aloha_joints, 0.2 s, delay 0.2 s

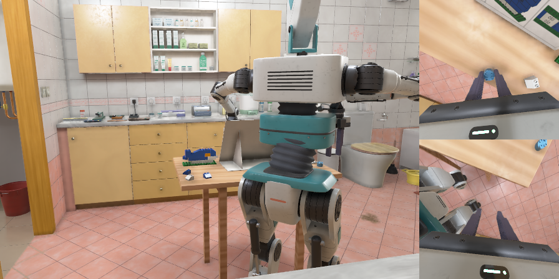R joints 82 33 -99 137 -104 86 49, 259 -101 145, 0 0 -100, 83 -56 0, 46. L joints 76 55 -111 47 108 -61 -109, 491 556 18, 0 0 -100, -99 13 0, 30. Torso joints 385. Base. Camera -1138 -384 475, 81 55 -19, 56 -83 -1
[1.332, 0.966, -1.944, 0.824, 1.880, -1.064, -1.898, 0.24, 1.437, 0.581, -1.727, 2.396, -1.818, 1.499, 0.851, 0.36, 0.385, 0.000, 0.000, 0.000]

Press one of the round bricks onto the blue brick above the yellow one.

[1.353, 0.981, -1.943, 0.849, 1.866, -1.079, -1.886, 0.00, 1.436, 0.581, -1.728, 2.396, -1.818, 1.499, 0.851, 0.36, 0.385, 0.000, 0.000, 0.000]
